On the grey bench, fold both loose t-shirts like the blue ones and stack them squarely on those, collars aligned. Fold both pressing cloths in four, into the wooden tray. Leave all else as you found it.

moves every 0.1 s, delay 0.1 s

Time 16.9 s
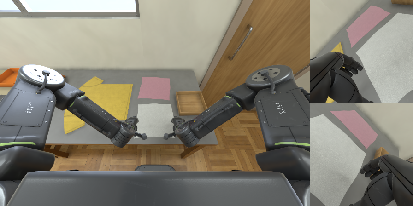C555 R527641306500600500501500600070t513498605i518581605m503582605r490582602l476584588e586555304 L473641306500600500499500400071t513502605i518418605m503418605r490418602l477418589e414555306 E500554

R500514499t500501500i500498500r500498500l500501499 L499514499t500499500i500502500m500502500r500502500l500501500e504508501
R500515499t500503500i500497500m500495500r500495500l500498501 L499515499t500497500i500505500m500505500r500505500l500504502e505509501
R500515499i500499499m500495500r500496500l501495502 L500515499i500503499r500504500
R500515499t500502499i500497499m500495500r500495500l500495502 L500515498t500498500i500504500m500505500r500505500l500505501
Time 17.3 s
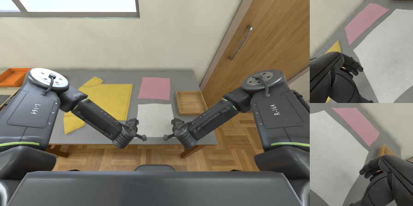C555 R527646306500600500501500600064t513502605i518578606m503578605r490577602l477581590e585559304 L472646306500600500499500400064t513499605i518422606m503422605r490423602l477422591e415558306 E500554

R500515500t500503500i500497500m500495500r500496500l500495502e496508501 L499515499t500497500i500505500m500505500r500504500
R500515499t500504500i500495500m500495500r500495500l500495501 L499514499t500495500i500506500m500505500r500505500l500505500
R500514500t500505500i500494500m500495500r500496500l500495500 L499514499t500497500m500505500r500504500
R500513499m500495500r500495500e502514496 L499514499t500495500i500505500m500505500r500505500l500504500e498514496
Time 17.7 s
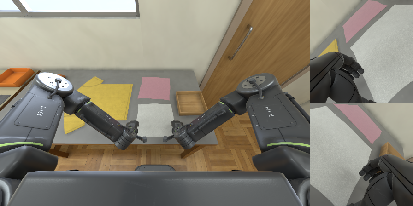C555 R527652306500600500501500600054t513505605i518573605m504571605r490570602l477573592e584563304 L472651306500600500499500400052t513494605i518430605m504429605r490429602l477429592e416563306 E500554

R501513499t500504500i500495500m500495500l500497499e505515494 L499513499t500497500i500504500m500504500e496515495
R501512499t500504500i500495500m500495500r500496500l500495500e506516493 L500512499t500495500i500505500m500505500r500504500l500504500e493516493
R500511499t500504500i500495500l500496500e506515493 L500511498m500503500r500503500e494515493
R500510499t500504500i500495500m500497500r500497500l500496500e506514493 L500510499t500496500i500503500m500503500r500503500l500503500e494514493
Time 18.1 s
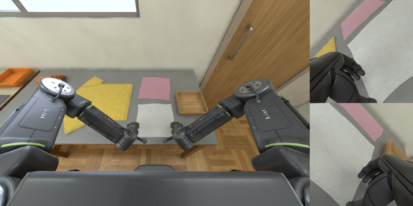C555 R527656306500600500501500600043t513510605i518567605m504565605r490566602l477567592e585568302 L472656306500600500499500400042t513490605i517435605m504435605r490434602l477433592e414568304 E500554

R500508499t500504500l500498500e506513493 L499508499t500496500i500502500e494512493
R500507500e506511494 L499507499t500496500e494511493
Rt500511498i500495499m500496499 Lt500493499i500504500m500502500e495507495
R500502499t500502500i500499500m500499500 Lt500498500i500501500m500501500
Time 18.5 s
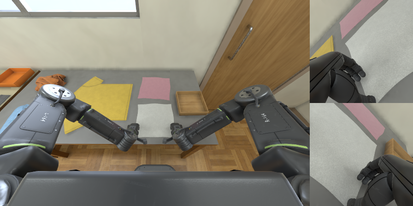C555 R527659306500600500501500600036t513514605i518563605m504563605r490564602l477565592e587572300 L472658306500600500499500400036t513486605i517437605m504437605r490436602l477435592e413571302 E500554

Ri500501500
Li500498500m500499500
Rm500501500 Lt500501500
hold
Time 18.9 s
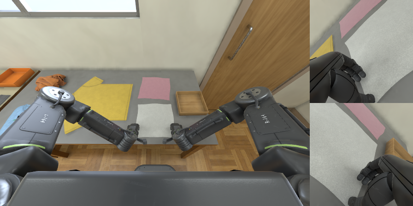C555 R527659306500600500501500600033t513517605i518563605m504562605r490564602l477565592e587573300 L472659306500600500499500400034t513484605i517437605m504437605r490436602l477435592e412572301 E500554

R500501499 L500501499
R500502499e503505497 L500502499e498505497
R500504499e505509494 L500504499e496508495
R500506499e506511493 L500506499e495511493
R500507499e505511492 L500507498e495511493
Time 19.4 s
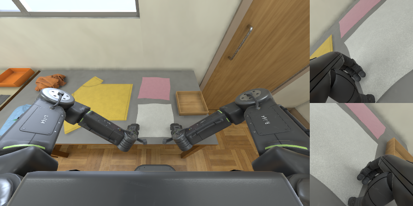C555 R527660306500600500501500600033t513516605i518563605m504563605r490564602l477565592e588574299 L472660306500600500499500400034t513484605i517437605m504437605r490436602l477435592e412573301 E500554

R500507499e505510493 L500507499e495511492
R500505499e504508494 L500505499e496509494
Re503505496
hold
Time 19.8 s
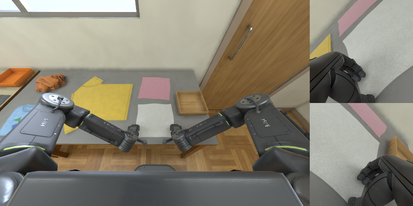C555 R527662306500600500501500600033t513516605i518563605m504562605r490564602l477565592e589578296 L472662306500600500499500400034t513484605i517437605m504437605r490436602l477435592e410577298 E500554

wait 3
Rt500499500
L500500499
R500501499e502504497 Le497504496
Rm499500501e504506495 L500501499
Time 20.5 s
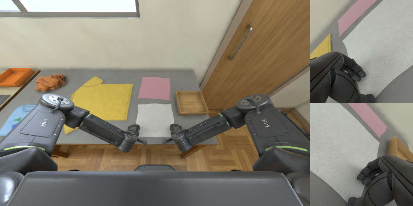C555 R527662306500600500501500600034t513516605i518563605m504562605r490564602l477565592e590578296 L472662306500600500499500400034t513484605i517437605m504437605r490436602l477435592e410578298 E500554

R500502499 Le494507493
Re504507494 L500501499
Rm500501500
hold
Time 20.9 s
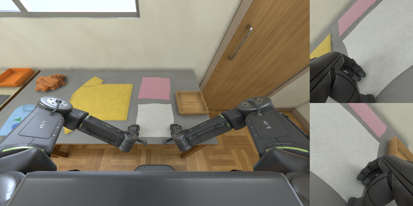C554 R527662307500600500501500600034t512516604i518563605m503562605r490564602l477565592e591580294 L472662306500600500499500400035t513484605i517437605m504437605r490436602l477435592e408579296 E500554

hold
Li500501500
Rm500501501
Rt500502500i500498500m500499501r500497500l500498500 Lt500498499i500503500m500502500r500503500l500502500
Rt501505499m500499500r500494500l500495500 Lt500492499r500506500l500505500
Rt501514497i500494499m500497499l500495500 Lt501485497i500507499m500503499
